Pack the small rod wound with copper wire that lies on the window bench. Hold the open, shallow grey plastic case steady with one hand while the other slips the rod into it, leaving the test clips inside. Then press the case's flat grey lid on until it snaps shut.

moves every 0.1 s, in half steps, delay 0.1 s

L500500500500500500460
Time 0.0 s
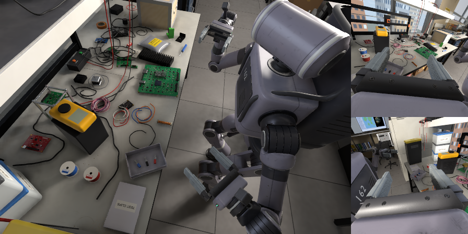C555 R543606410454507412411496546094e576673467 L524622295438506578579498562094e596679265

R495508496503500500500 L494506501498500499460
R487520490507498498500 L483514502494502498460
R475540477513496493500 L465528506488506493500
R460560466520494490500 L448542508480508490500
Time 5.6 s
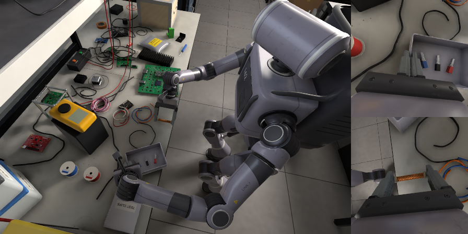C555 R498684367488582444402500520079e556664441 L461686313479577560594500533006e542655265

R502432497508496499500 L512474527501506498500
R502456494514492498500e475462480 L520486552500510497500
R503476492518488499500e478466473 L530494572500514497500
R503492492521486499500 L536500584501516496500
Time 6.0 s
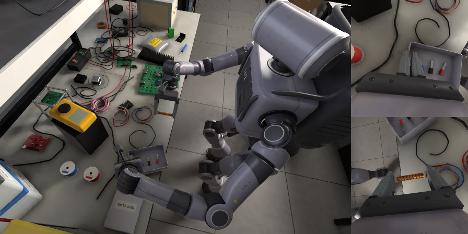C555 R499673366491585448401499517079e552657439 L463682319482577561596499529008e541655266

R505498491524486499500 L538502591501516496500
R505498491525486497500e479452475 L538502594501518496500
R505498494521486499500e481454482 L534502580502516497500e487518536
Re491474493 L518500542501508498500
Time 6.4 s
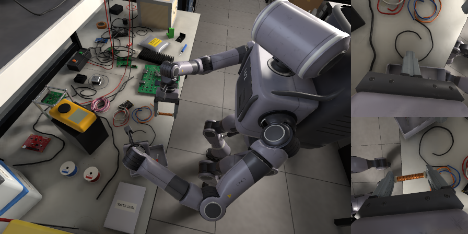C555 R500671364497593463400499506079e547649433 L471682338492577563598496517000e538658272

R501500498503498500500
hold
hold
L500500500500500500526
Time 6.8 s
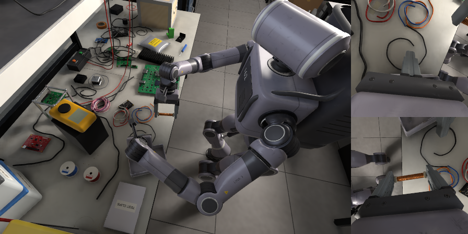C555 R500671364498595468400499503079e546646432 L473682343495577564599495513000e537659275

L498494493
L495490483
L490488464499496502500
L485488445500494503500
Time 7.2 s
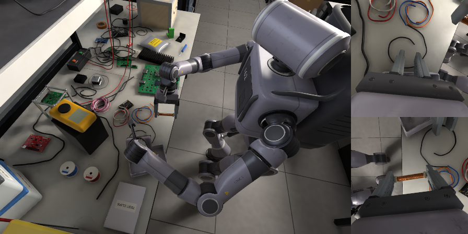C555 R500671364498595468400499503079e546646432 L473681341495577564599496514026e537658274

L483490428500494503500
L482494422500494503500
L479494420500494503500
L479494420499494502500
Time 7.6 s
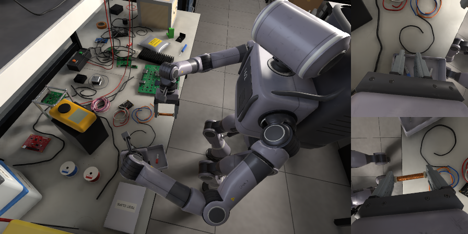C555 R500671364498595468400499503079e546646432 L469679325490577563598498519026e540656268

L479494423499494502500
L482496430499494504500
L486498446
L491498463499498502500
